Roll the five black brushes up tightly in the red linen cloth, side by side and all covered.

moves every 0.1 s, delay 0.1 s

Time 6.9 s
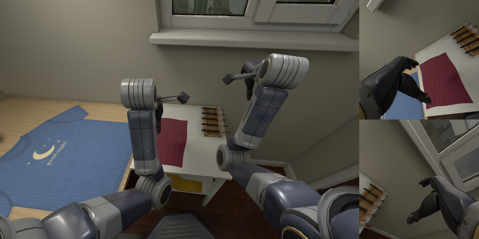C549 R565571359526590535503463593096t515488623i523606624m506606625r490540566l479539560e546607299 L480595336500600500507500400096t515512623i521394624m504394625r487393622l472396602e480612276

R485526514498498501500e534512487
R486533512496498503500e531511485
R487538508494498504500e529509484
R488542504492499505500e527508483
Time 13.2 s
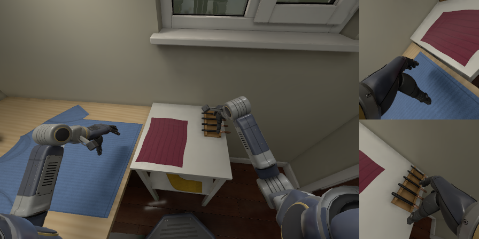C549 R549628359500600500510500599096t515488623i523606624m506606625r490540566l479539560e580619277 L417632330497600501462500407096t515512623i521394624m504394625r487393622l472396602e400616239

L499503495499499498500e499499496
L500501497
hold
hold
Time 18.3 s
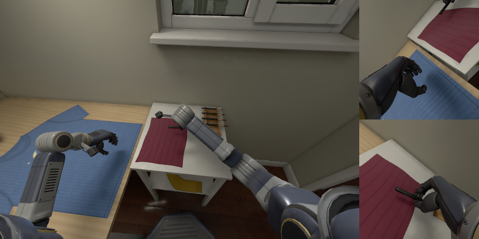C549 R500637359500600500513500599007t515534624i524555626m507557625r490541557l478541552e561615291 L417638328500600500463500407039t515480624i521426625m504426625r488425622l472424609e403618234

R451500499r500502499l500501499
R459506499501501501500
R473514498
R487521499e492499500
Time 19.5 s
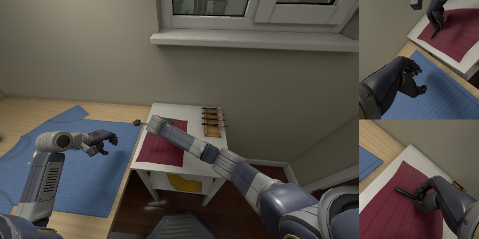C549 R478650359500600501515499599007t514534624i524555626m507557625r490543556l478542551e544611296 L417638328500600500462500408039t515480624i521426625m504426625r488425622l472424609e403618235

R502495497t502507498i499499499m500500499r500499502l500499501
R501487497t501496499i501508499m500508500r500499504l501498505
R502479498t501489500i500514500m500513501r500497507l501498507
R504471500t500487501i500513500m500512501r500498508l501498506
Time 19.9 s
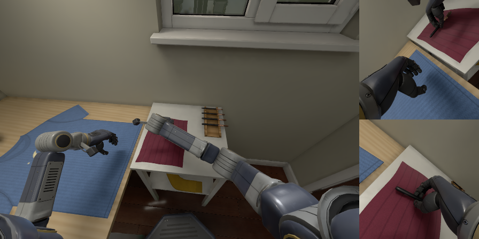C549 R478646358500600500515500599013t515533624i524560625m507562625r490542559l478540554e544611296 L418638328500600500462500408039t515480624i521426625m504426625r488425622l472424609e403618234

R509468505i499509500m500507500r500499505l500499504
R522476512503500500500t500497500
R535488518506499499500r500500501l500500501e525503500
R544497521508499499500e532507495
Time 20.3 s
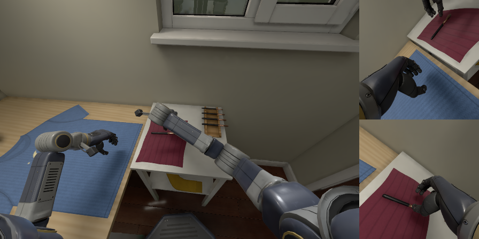C549 R485635362500600504515496599034t515522625i524571625m507572625r490540565l478539559e546608298 L418638328500600500462500408039t515480624i521426625m504426625r488425622l472424609e403618234

R547499523508499499500
R547500522508499499500
R547501522508499499500
R547501523508499499500
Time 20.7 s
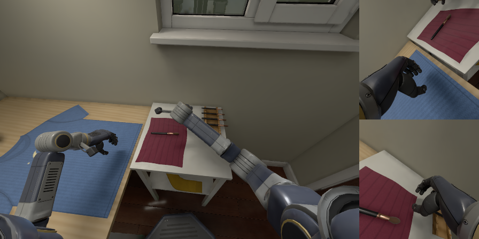C549 R505635373502599516513484598034t515523624i524571625m507572625r490540566l478539559e560612294 L417638328500600500462500408039t515480624i521426625m504426625r488425622l472424609e402618234

R548501523508499499500e524505487
R548501523508500499500e523503488
R547501523508500499500e520503488
R547501523508499499500e518502489
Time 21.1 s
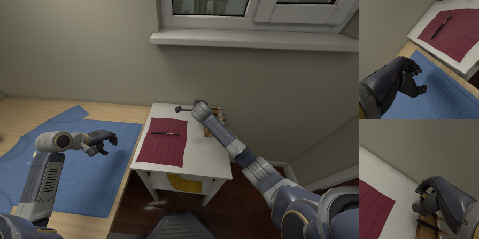C549 R524636383503597526512474596034t515523624i524571625m507572625r490540566l478539559e571615288 L417638328500600500462500408039t515480624i521426625m504426625r488425622l472424609e402618234

R547501523508499499500e517501490
R547501523508499499500e515499492
R544502522508500499500e513498495
R532508518506500500500
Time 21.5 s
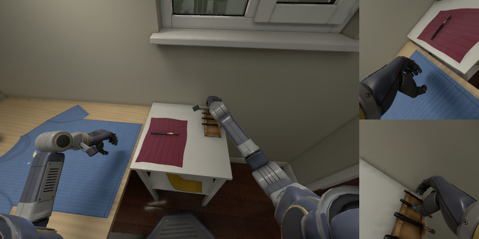C549 R544636394504593537510463592034t515523624i524571625m507572625r490540566l478539559e578615284 L417638328500600500462500408039t515480624i521426625m504426625r488425622l472424609e402618234

R517513513
R507509507501500500500
hold
hold
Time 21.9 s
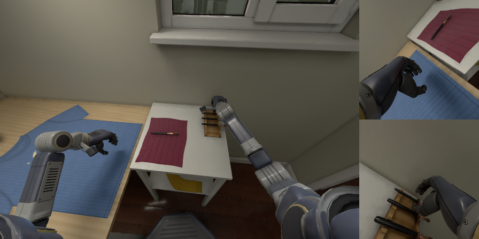C549 R554640401504591542510458590034t515523624i524571625m507572625r490540566l478539559e580614283 L417638328500600500462500408039t515480624i521426625m504426625r488425622l472424609e402618234

hold
R501508506t500504500i500496500m500496500
R501515512501500499500t500505500
R500514510i500495500m500496500
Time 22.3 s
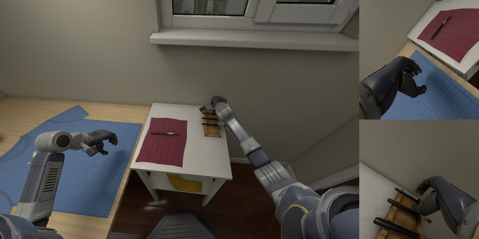C549 R554643403504591542510458590030t515525624i524569625m507570625r490540566l478539559e580614285 L417638328500600500462500408039t515480624i521426625m504426625r488425622l472424609e402618235

R500509505t500504500i500495500m500496500
Rt500504500i500495500m500496500
R501500499500500500500t500504500i500495500m500496500
Rt500504500i500495500m500495500
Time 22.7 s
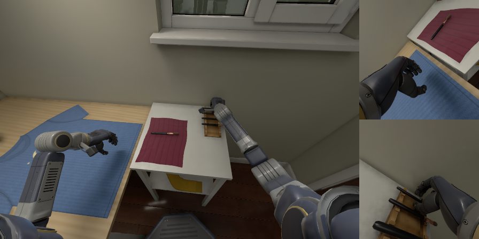C549 R554646405505590543509457590019t515530624i524563625m507565625r490540566l478539559e578614286 L417638328500600500462500408039t515480624i521426625m504426625r488425622l472424609e402618234

Rt500504500i500495500m500495500
Rt500504500i500495500m500495500
Rt500504500i500495500m500495500
Rt500504500i500495500m500495500
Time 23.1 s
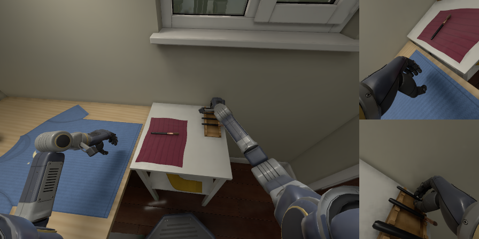C549 R554646405505590542509457590008t515535624i524557626m507559625r490540566l478539559e578613286 L417638328500600500462500408039t515480624i521426625m504426625r488425622l472424609e402618234

Rt500501500i500499500m500495500
R501498499t500502499i500498499m500499499
R500495499t500507498i499496499m499498499r500500499l500500499
R499484498t501512496i499494498m499497498r500500497l501500497
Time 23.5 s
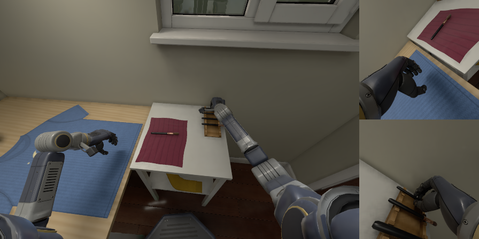C549 R554646405505590542509457590006t515535625i524555626m507556625r490540566l478539559e578613286 L417638328500600500462500408039t515480624i521426625m504426625r488425622l472424609e402618234

R496474495t501513496m499495498
R484478487497500500500r500500497l501501497
R470487479494500501500i498494497m500494497r500500497l501501497e496500502
R461494473493501501500e492502501
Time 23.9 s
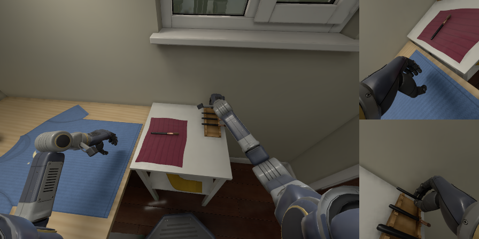C549 R551638403505591541509459591004t515536624i524555626m506556625r490540563l479539556e578613287 L417638328500600500462500408039t515480624i521426625m504426625r488425622l472424609e402618234

R458498470493501501500i498494498r500500497l500500498e488504501
R456500469493501501500e485504503
R457500469492501501500r500501497l500500498e484502505
R458500469492501501500e483500507
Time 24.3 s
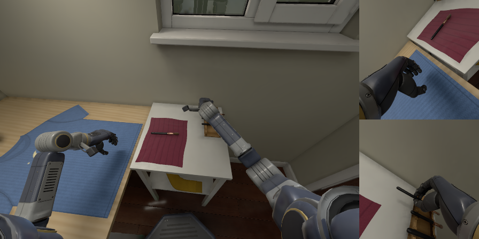C549 R530637388504595530511470595004t515536624i523555626m506556625r491540559l479540553e574615287 L417638328500600500462500408039t515480624i521426625m504426625r488425622l472424609e402618234

R457499469492501501500e482499508
R457499469493500501500r499501499l500501499e480498509
R457499470493500501500e479497510
R458500470492501501500e477495511
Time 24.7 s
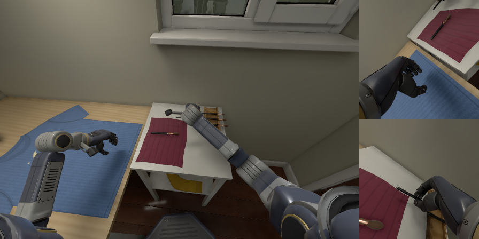C549 R511637374502598519513481597004t515536624i523555626m506556625r490541557l479540552e566615290 L417638328500600500462500408039t515480624i521426625m504426625r488425622l472424609e402618234

R458499469492501501500r500502499l500501499e475494511
R458499469492501501500e473494510
R458500470493501501500e472493509
R463504474494501501500
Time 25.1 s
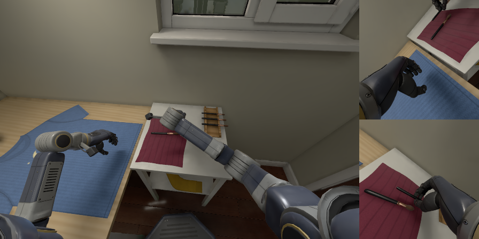C549 R491637360501600507515493599004t515536624i523555626m506556625r490543556l478542551e555613294 L417638328500600500462500408039t515480624i521426625m504426625r488425622l472424609e403618234

R471510479494500501500
R484520487
R495526494
R500523498
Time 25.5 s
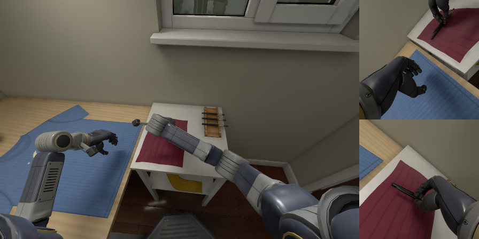C549 R481642353501600501515499599004t515536624i523555626m506556625r490543556l478542551e547612295 L418638328500600500462500408039t515480624i521426625m504426625r488425622l472424609e403618234

R501515499
R501507499
hold
hold
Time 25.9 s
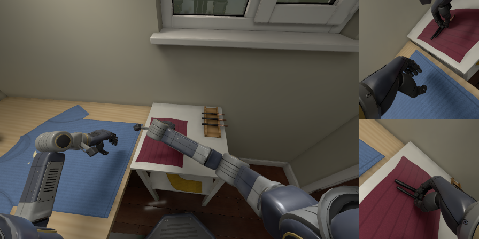C549 R480649353500600501515499599004t515536624i523555626m506555625r490543556l478542551e546614292 L418638328500600500462500408039t515480624i521426625m504426625r488425622l472424609e403618235

hold
hold
R501502499m500496499
Rt501507498i500496499m500498499
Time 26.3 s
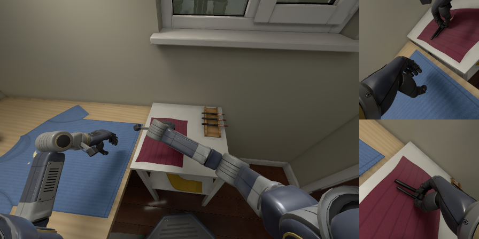C549 R480649353501600501515499599004t515536624i523555626m506555624r490543556l478542551e547614292 L417638328500600500462500408039t515480624i521426625m504426625r488425622l472424609e403618235

R500500498t500501500i500499500m500499500
R500495497t500499500i500501500m500501500
R501487497t500498500i500503500m500503500
R503478500t500497500i500504500m500504500
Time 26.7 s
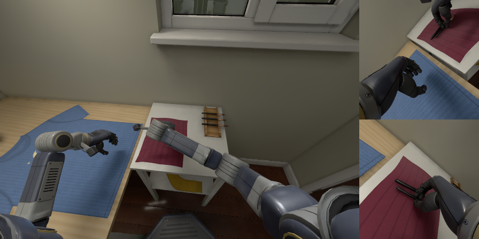C549 R480648352500600501515499599007t515534625i524556626m506556625r490543556l478542551e546614292 L417638328500600500462500408039t515480624i521426625m504426625r488425622l472424609e403618234

R505470503t500493500i499509500m500507500r500499502l500499501
R513472508t500488500i500514500m500513500r500498504l500499504e506490511
R526483515t500491499r500499503l501498506
R538492521t500495500r500499506
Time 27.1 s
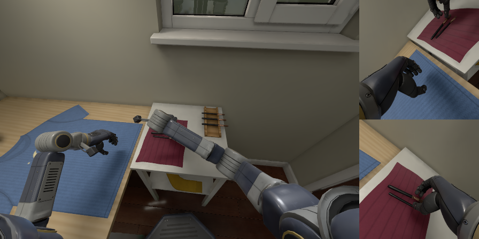C549 R484637355500600501515499599027t515525625i523568626m507567625r490541559l478541553e547611296 L418638328500600500462500408039t515480624i521426625m504426625r488425622l472424609e403618235

R543497523500499500500l500500502
R544500523r500499505l500500502
R544500523500499500500r500500502
R544500524500499500500r500500502l500500502e523498498
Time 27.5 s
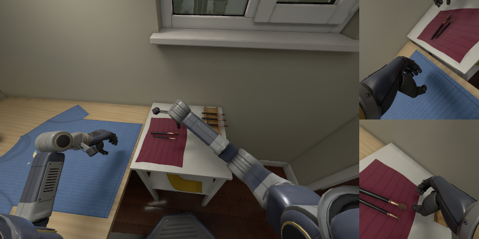C549 R500636364500600501514499599034t515522625i524572626m506571625r490540564l478540557e557612294 L417638328500600500462500408039t515480624i521426625m504426625r488425622l472424609e402618234

R545500524500499500500e523497499
R545500524l501500501e520497499
R544500524
R544500524500499500500
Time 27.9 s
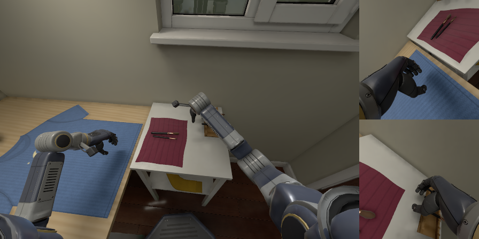C549 R522636376500600500512500599034t515522625i524572626m506571625r490540566l479540559e567611294 L417638328500600500462500408039t515480624i521426625m504426625r488425622l472424609e402618234

R544500523
R544500523501499500500
R544499524
R539502521
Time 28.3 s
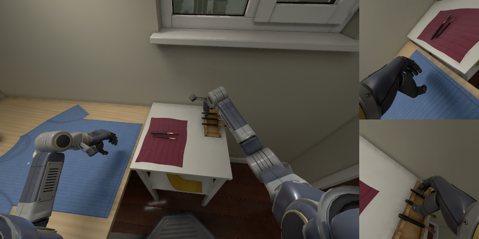C549 R539637386500600500511500599034t515522625i524572626m506571625r490540566l479540559e573609294 L417638328500600500462500408039t515480624i521426625m504426625r488425622l472424609e402618234

R529508515e509492503
R518509509
R509504503
R502500500
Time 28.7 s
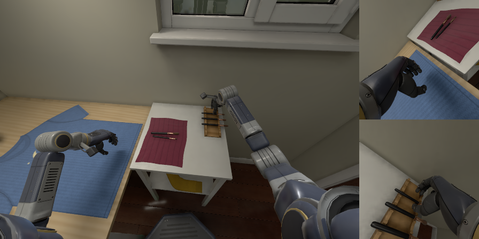C549 R553640394500600500511500599034t515522625i524572626m506571625r490540566l479540559e577606295 L417638328500600500462500408039t515480624i521426625m504426625r488425622l472424609e402618234

R499499499500499500500
hold
hold
R500509500t500506500i500493500m500496501
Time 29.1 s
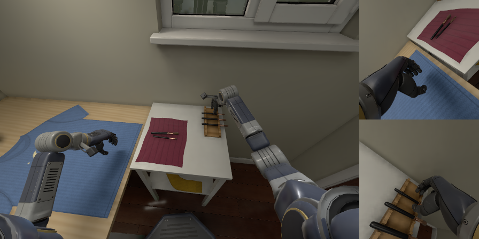C549 R553640394500600500510500600034t515522625i524572626m506571625r490540566l479540559e577605295 L417638328500600500462500408039t515480624i521426625m504426625r488425622l472424609e402618234

R500517501
R500516501t500506499i500493499m500495500
R499510500t500505500i500493500m500494500
R500505498t500504500i500494500m500494500
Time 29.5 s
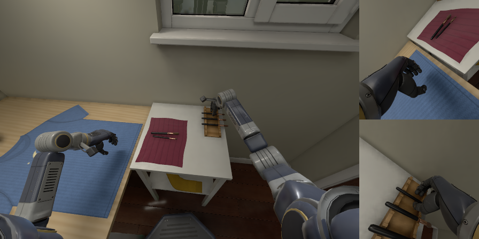C549 R553645395500600500510500600023t515528625i524565626m506567626r490540566l479540559e576607295 L417638328500600500462500408039t515480624i521426625m504426625r488425622l472424609e402618234

Rt500503500i500494500m500494500
Rt500505500i500495500m500494500
Rt500505500m500495500
Rt500505500
